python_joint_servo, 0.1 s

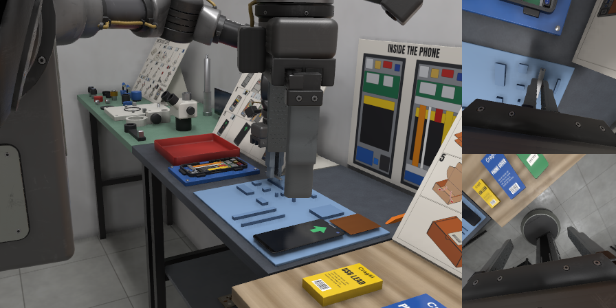R joints 162 5 -146 144 -16 23 -137, 319 -161 1061, 0 0 -100, -31 -95 0, 110. L joints 91 40 -111 69 -71 8 37, 593 415 818, 0 0 -100, 99 12 0, 10. Torso joints 698. Base. Camera 135 -508 1188, 34 89 -30, 94 -35 1
right.servo_j([2.824, 0.093, -2.557, 2.508, -0.271, 0.404, -2.389])
right.gripper.move(0.110)
left.servo_j([1.581, 0.699, -1.938, 1.210, -1.237, 0.131, 0.654])
left.gripper.move(0.010)
torso.move(0.698)
base.move(0.000, 0.000, 0.000)

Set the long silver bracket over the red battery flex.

right.servo_j([2.825, 0.091, -2.556, 2.508, -0.270, 0.405, -2.388])
left.servo_j([1.606, 0.785, -1.940, 1.255, -1.255, 0.129, 0.608])
left.gripper.move(0.009)
